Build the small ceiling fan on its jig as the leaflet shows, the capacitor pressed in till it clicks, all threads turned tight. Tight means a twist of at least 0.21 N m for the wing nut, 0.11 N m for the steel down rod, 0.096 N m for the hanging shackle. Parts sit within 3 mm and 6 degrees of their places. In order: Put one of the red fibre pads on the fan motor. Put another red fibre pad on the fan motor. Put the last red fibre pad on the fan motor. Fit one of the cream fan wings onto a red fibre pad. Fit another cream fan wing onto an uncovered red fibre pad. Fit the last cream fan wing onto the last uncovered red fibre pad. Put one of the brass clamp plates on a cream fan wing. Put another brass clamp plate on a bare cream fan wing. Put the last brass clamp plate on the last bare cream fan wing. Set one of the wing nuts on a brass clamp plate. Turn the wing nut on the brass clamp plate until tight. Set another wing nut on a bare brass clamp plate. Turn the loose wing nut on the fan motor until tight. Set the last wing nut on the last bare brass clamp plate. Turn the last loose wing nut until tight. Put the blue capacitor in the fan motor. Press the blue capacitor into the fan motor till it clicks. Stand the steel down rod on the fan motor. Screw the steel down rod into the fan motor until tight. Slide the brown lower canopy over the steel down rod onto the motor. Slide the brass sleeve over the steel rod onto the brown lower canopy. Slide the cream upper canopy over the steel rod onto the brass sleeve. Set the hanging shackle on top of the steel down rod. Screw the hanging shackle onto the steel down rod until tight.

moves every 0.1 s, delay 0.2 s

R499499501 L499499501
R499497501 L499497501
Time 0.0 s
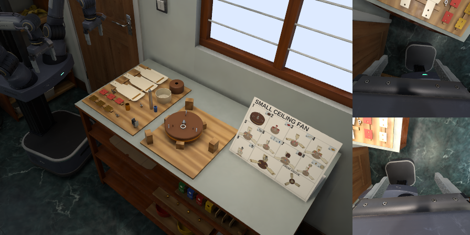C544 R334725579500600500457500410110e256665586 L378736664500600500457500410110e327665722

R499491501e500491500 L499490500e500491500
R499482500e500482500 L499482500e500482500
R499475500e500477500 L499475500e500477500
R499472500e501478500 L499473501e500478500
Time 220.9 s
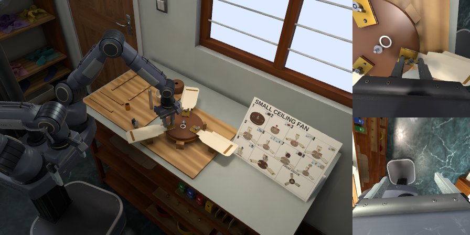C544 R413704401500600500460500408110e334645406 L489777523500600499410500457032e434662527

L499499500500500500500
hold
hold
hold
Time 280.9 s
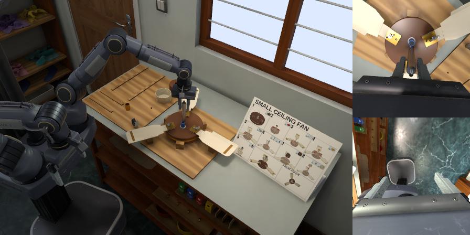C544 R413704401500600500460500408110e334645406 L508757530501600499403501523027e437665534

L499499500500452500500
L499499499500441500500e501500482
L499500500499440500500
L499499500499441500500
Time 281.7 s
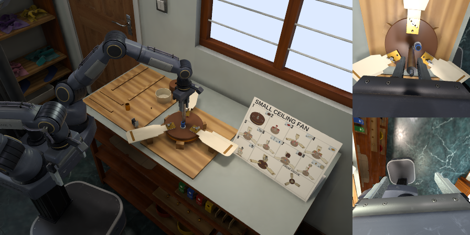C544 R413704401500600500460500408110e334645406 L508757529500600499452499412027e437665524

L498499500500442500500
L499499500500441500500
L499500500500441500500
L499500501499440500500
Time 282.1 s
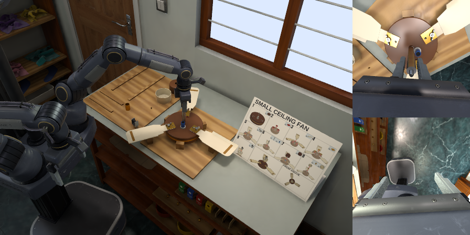C544 R413704401500600500460500408110e334645406 L508757529501600499544499410027e437666517

L499499500499440500500
L499499501500440500500e503509480
L499499500500440501500
L499499500500441500500
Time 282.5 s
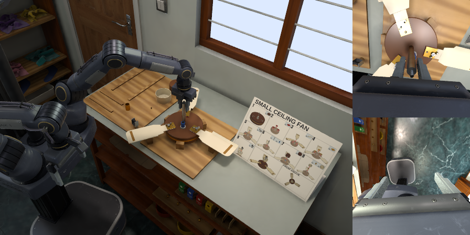C544 R413704401500600500460500408110e334645406 L508757529501600499594499465027e438668510

L499499500500440500500
L499499500500441500500
L499499500500445500473
L499500500500465500500
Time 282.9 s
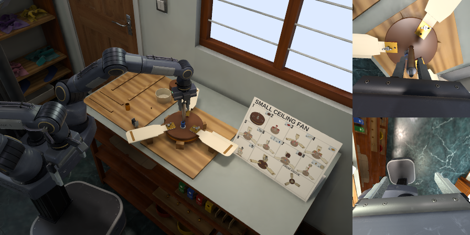C544 R413704401500600500460500408110e334645406 L508757529500600499588500548027e439672503

L499500500500486500500
hold
L499499501499504500500e501502499
L499499501500524500500
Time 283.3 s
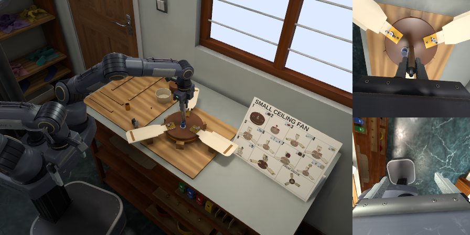C544 R413704401500600500460500408110e334645406 L508757529500600500560500580018e439673501

L499499501500545500500
L499499501500556500500
L499499501500558499500
L499499501500559500500
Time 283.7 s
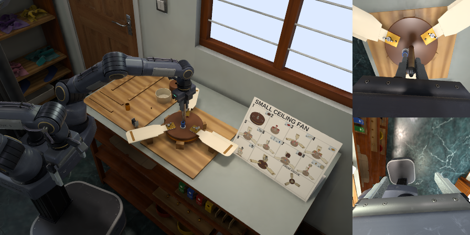C544 R413704401500600500460500408110e334645406 L508757529500600500593500538018e439671505

L499499500500560500500e499493515
L499499501500559499500
L499499500500560499500
L499499501500560500500
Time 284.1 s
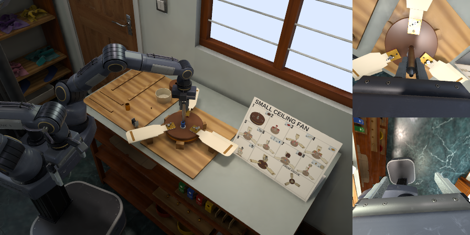C544 R413704401500600500460500408110e334645406 L508757529500600500594500465018e438667511

L499499500500560500500
L499499500500559499500e499497515
L499499500499558499500
L499499500500560500500
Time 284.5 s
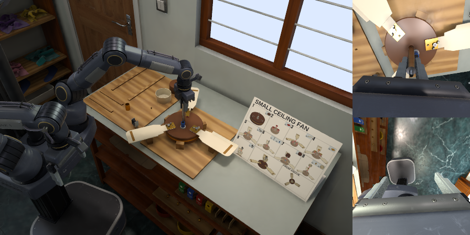C544 R413704401500600500460500408110e334645406 L508757529500600500535500406018e437665519

L499499500500560499500
L499499500499559499500
L499499500500559500500
L499499500500559499500e500500512
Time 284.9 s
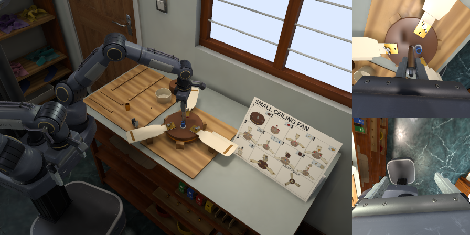C544 R413704401500600500460500408110e334645406 L508757529500600500452500413018e437664526

L499499500499559499500
L499499500500559500500
L499499500500555499510
L499499500499537499509
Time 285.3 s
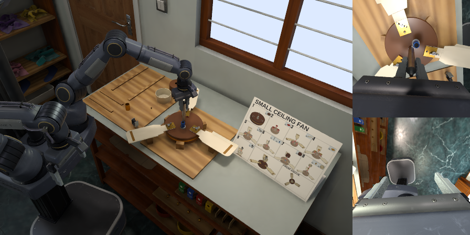C544 R413704401500600500460500408110e334645406 L508757529500600500402500479018e437665532

L499499500500516500500
hold
hold
hold
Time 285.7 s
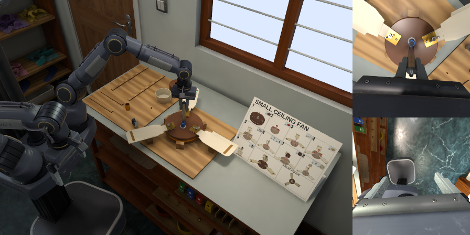C544 R413704401500600500460500408110e334645406 L508757529500600500403500523027e437665534

hold
L499499500
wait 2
L499499500499476500500
L499499500499452500500
L499499500500442500500
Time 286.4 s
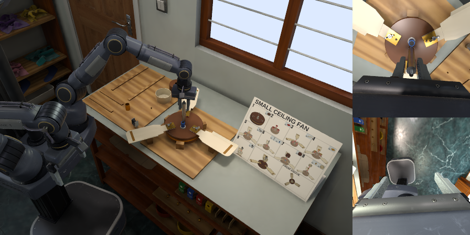C544 R413704401500600500460500408110e334645406 L508757529500600499401500510027e437665534

L499499500500441500500e501500482
L499499500500440500500
L499499500500440500500
L498500500500440501500
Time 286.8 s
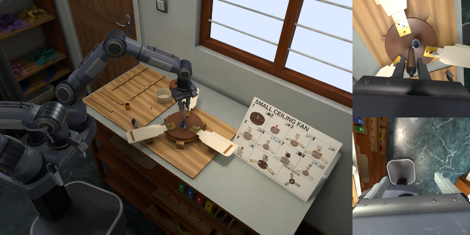C544 R413704401500600500460500408110e334645406 L508757529501600499419500441027e437664527

L498499500500441501500
L499499501500440500500
L499499500500440500500e502504481
L499499500500439500500
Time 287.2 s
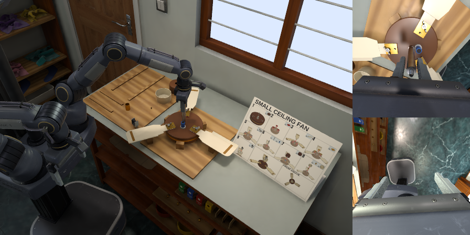C544 R413704401500600500460500408110e334645406 L508757529500600499491499400027e437665521

L499499500500441500500
L499499501500442500500
L499500500499440500500
L499499500499440500500e503508481
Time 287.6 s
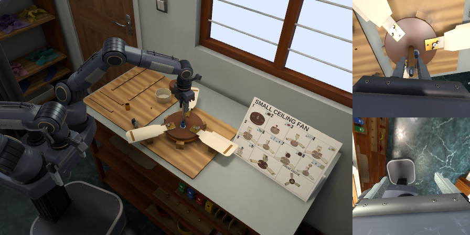C544 R413704401500600500460500408110e334645406 L508757529500600500577500437027e437667514

L499499500500440500500
L499499500500440500500
L499500500500441500500
L499500501500442500500
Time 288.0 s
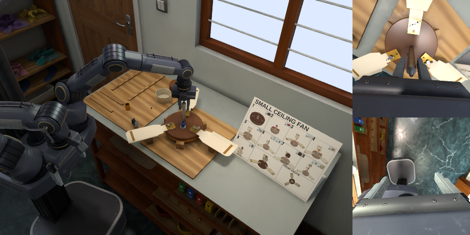C544 R413704401500600500460500408110e334645406 L508757529501600499600499508027e438670506

L499499501500445500473
L499499500500463500500
hold
L499499500
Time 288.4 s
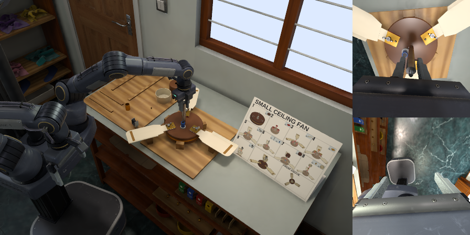C544 R413704401500600500460500408110e334645406 L508757529501600500562500579027e439673501

hold
L499499501499500500500
L499499501500504500500
L498499501500524500500e500499504
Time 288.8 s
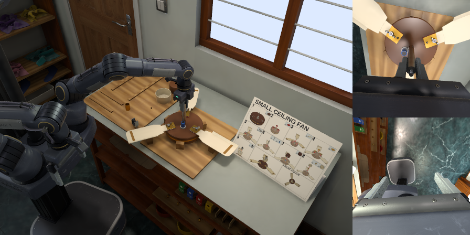C544 R413704401500600500460500408110e334645406 L508757529501600499560500580018e439673501

L498499501500547500500
L499499501500559500500
L499499501500561500500
L499499501500561500500
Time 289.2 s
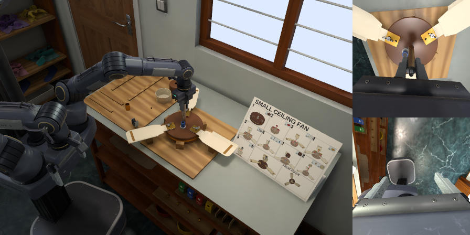C544 R413704401500600500460500408110e334645406 L508757529500600499589500546018e438671505

L499499501500561500500e499493515
L499499501500560499500
L499499501500562499500
L499499501500561499500
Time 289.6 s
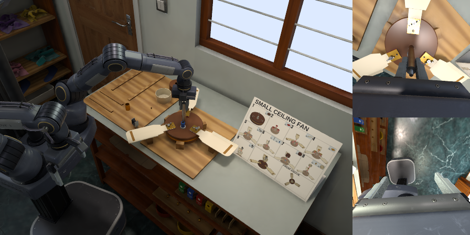C544 R413704401500600500460500408110e334645406 L508757529500600499588500452018e438667512

L499499501500560499500
L499499501500561499500
L499499500500562499500e500498515
L499499500500562499500
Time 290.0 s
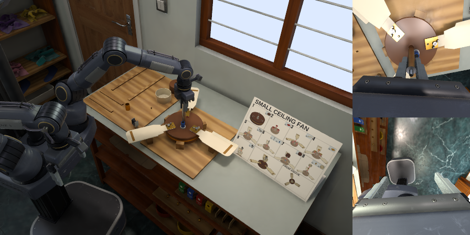C544 R413704401500600500460500408110e334645406 L508757529500600500530500405018e437665520

L499499500500561499500
L499499500499561499500
L499499500499561499500
L499499500499560499500
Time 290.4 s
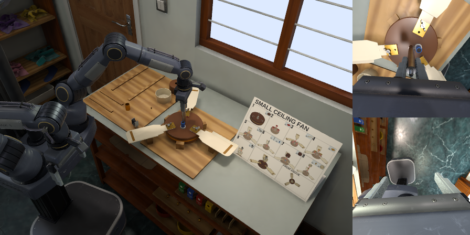C544 R413704401500600500460500408110e334645406 L508757529500600500444500417018e437664526

L499499500499559499500e500500512
L499499500499550499500
L499499500499538499500
L499499500499527500500
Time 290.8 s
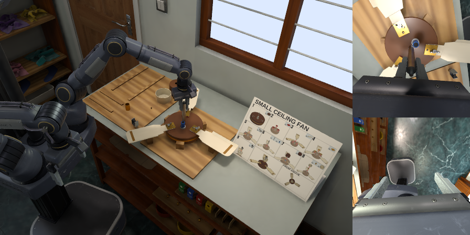C544 R413704401500600500460500408110e334645406 L508757530500600500401500486018e437664532

L499499500499518500500
L499499500499510500500
hold
hold
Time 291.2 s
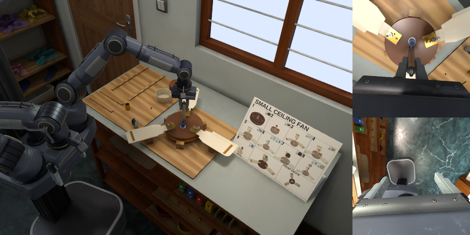C544 R413704401500600500460500408110e334645406 L508757530500600500402500522018e437665534

L499499500499500500520
hold
hold
hold
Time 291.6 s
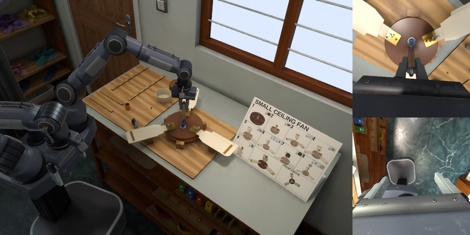C544 R413704401500600500460500408110e334645406 L508757530500600500403500522027e437665534

L499498500
L498492502
L498488508
L497491522502500499500
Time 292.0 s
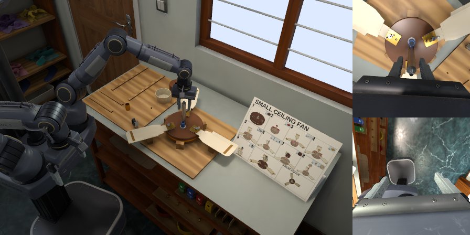C544 R413704401500600500460500408110e334645406 L508755530500600499403500522038e437664534

L496498538504500499500
L494506553507500498500
L494512561509499498500
L493515564511499497500
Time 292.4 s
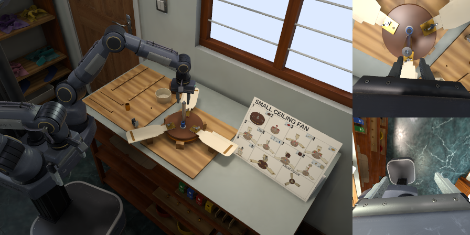C544 R413704401500600500460500408110e334645406 L506756547502600506403501522038e435663539

L493516565513499497500
L493516565514499497500
L493516566515499497540
L494515565515499497540
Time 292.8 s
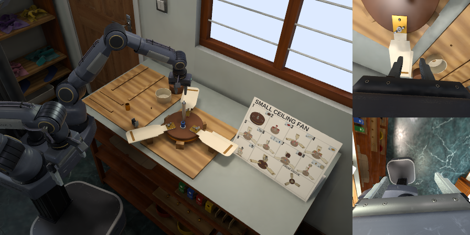C544 R413704401500600500460500408110e334645406 L504762571505597522402501521038e435665543

L494514563515499497540e512513503
L494515563514499497540e513516504
L494516563513500497540e514519508
L494517558511500497540e513522511
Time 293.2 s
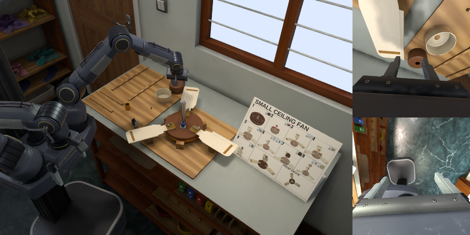C544 R413704401500600500460500408110e335645406 L502769598508591541402500520065e440670546

L495517548508499498532
L495518536505499499500
L497518524503500499500
L498516513
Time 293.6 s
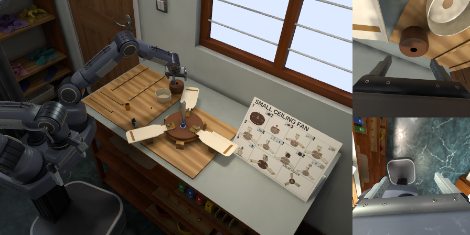C544 R413704401500600500460500408110e334645406 L500777620510585552402500519110e444679551

L499513504
L499506499
L499501499
hold
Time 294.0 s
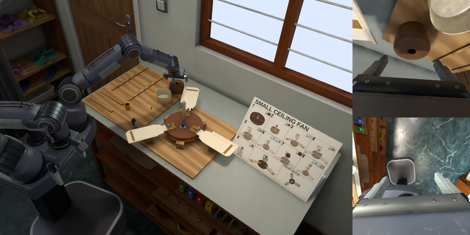C544 R413704401500600500460500408110e335645406 L500782622510584553402500519110e447683553

hold
L499505498501500500500
L499512496
L499518496501500500500
L498520497
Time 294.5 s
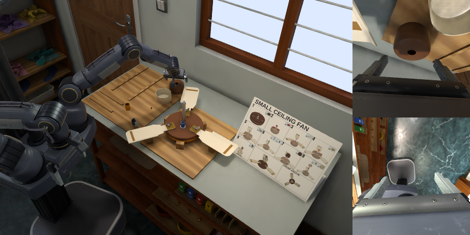C544 R413704401500600500460500408110e335645406 L500785622511584554402500519110e448685552

L498517499
L498512500500500500460
L499506500500500500460
L500502499500500500460
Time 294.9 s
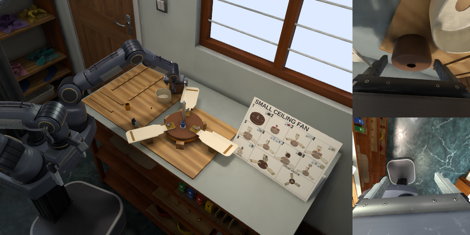C544 R413704401500600500460500408110e335645406 L500792621510584554402500519110e450690552

hold
L499499499500500499460
L499498500500500499460
L498499500500500500490
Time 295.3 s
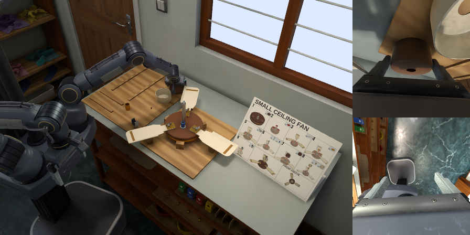C544 R413704401500600500460500408110e334645406 L500793621510584554402500519091e451691552

L499499500500500500490
L499499499500500500490
hold
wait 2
L499491500
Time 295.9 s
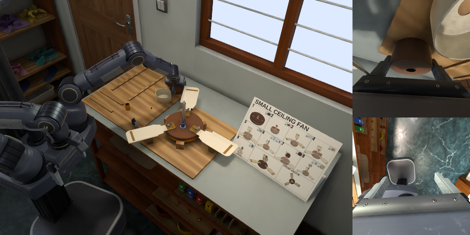C544 R413704401500600500460500408110e335645406 L500793621510584554402500519090e451691551

L499482500
L499469500
L498460499
L499449498
L499442494
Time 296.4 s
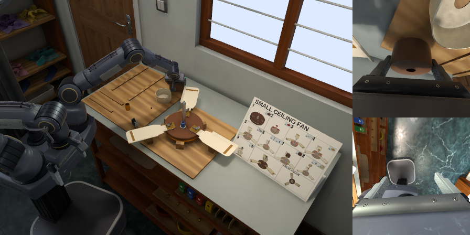C544 R413704401500600500460500408110e335645406 L500782621511584554402500519090e447683551

L500439486
L501444475e481469481
L503451462e483472475
L504460451
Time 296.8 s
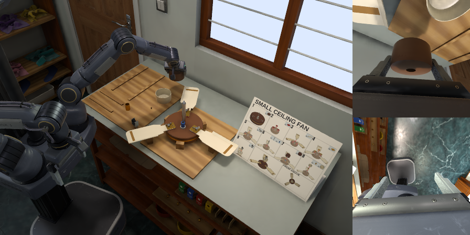C544 R413704401500600500460500408110e335645406 L500761617511584554402501519090e438669548

L504471444
L504479442
L504482439
L504483440
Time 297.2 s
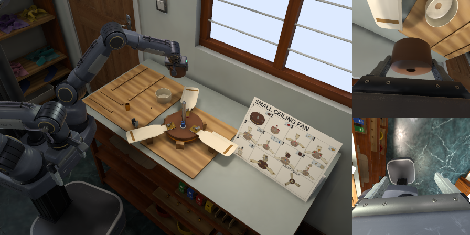C544 R413704401500600500460500408110e335645406 L503745593511584554402500519090e431660537

L504484440
L505483441
L505483438500500500500
L504483439
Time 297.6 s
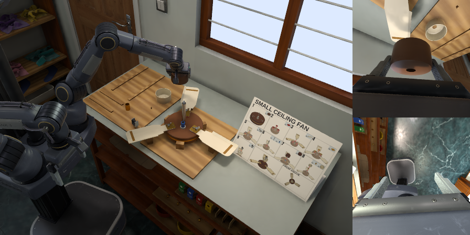C544 R413704401500600500460500408110e335645406 L504739571511584554402500519090e428656527

L504484440
L505486440
L505496446e505509471
L503508456
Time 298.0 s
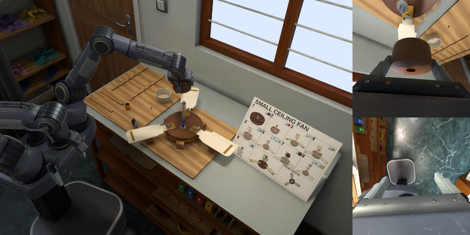C544 R413704401500600500460500408110e334645406 L507732543511583554402500519090e427657517

L501519475
L500525492
L499528501
L499526502
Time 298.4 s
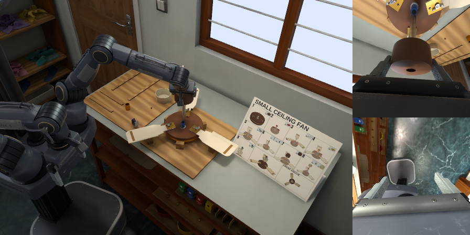C544 R413704401500600500460500408110e334645406 L508738530510583554402500519090e430661509

L499520501
L499514501
L499507500
hold
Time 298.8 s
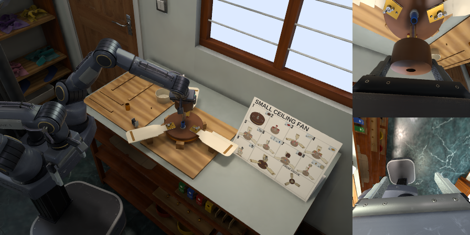C544 R413704401500600500460500408110e334645406 L508748531510583554402500519090e432663508

L499499500
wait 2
L499501501
L499504501
L499506501
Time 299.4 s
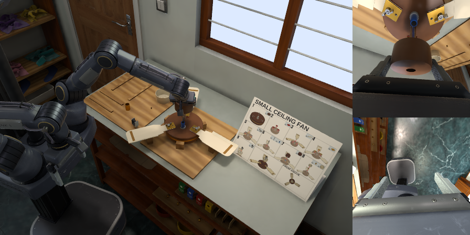C544 R413704401500600500460500408110e334645406 L508748531510584554402500519090e433664508

L499505501
L499505501
L498505500
L498505500
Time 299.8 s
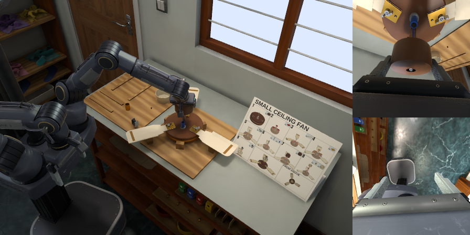C544 R413704401500600500460500408110e334645406 L508751531510583554402500519090e434665508

L499505500
L499505501
L499506501
L499504501
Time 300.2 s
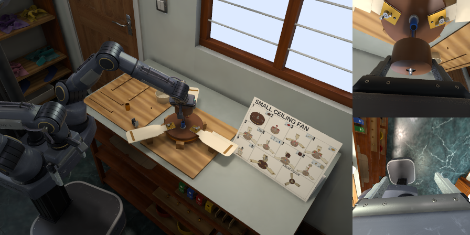C544 R413704401500600500460500408110e334645406 L508754531510583554402500519090e434665507

L499502500
hold
hold
hold
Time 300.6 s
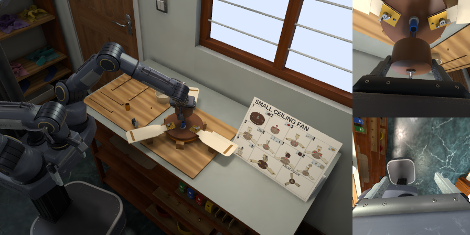C544 R413704401500600500460500408110e334645406 L508755531510583554402500519090e435666507

L499504501
L499510501
L499519500
L500525500
L499529500
